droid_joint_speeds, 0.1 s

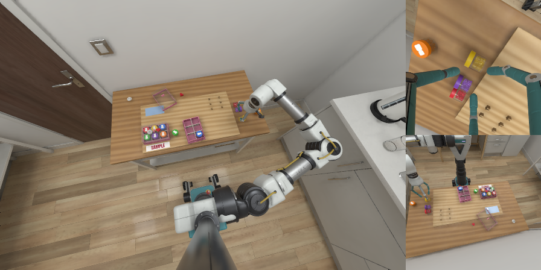R joints 111 75 -90 106 -94 91 123, 542 -380 94, 25 -6 -97, 6 100 -5, 57, tips 0 -35 199, 30 18 200, -30 18 200. Torso joints 249. Base. Camera 145 -21 897, 35 -7 -93, -21 -98 0

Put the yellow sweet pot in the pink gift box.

[-0.07, -0.08, -0.22, -0.70, 0.54, 0.08, -0.70, 0.67, 0.000, 0.000, 0.000, 0.000, 0.000, 0.000, 0.000, 0.000, 0.000, -0.001, 0.000, 0.000, 0.00]
